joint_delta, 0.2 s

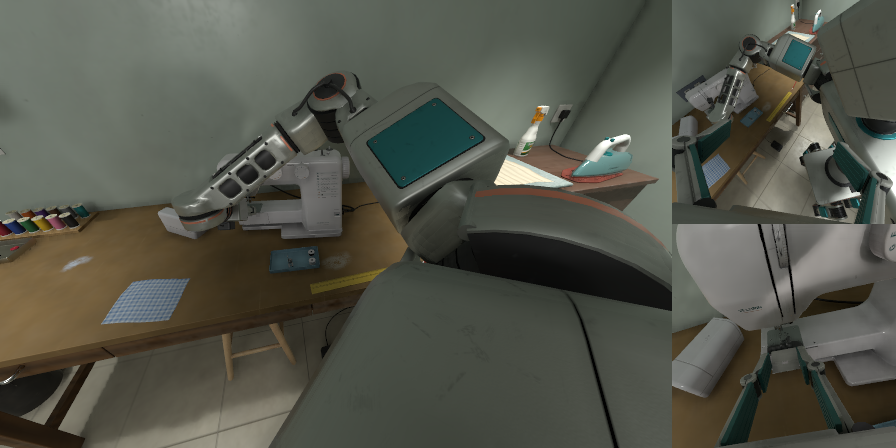R joints 127 33 -134 98 -156 101 94, 732 -426 118, 49 -66 -57, -80 -60 0, 40. L joints 116 25 -31 107 -92 112 -46, 351 42 549, -10 -78 -62, -92 32 -24, 144. Torso joints 176. Camera 168 -74 520, 42 -68 -61, -85 -53 0

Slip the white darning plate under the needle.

R489510502477499478491496
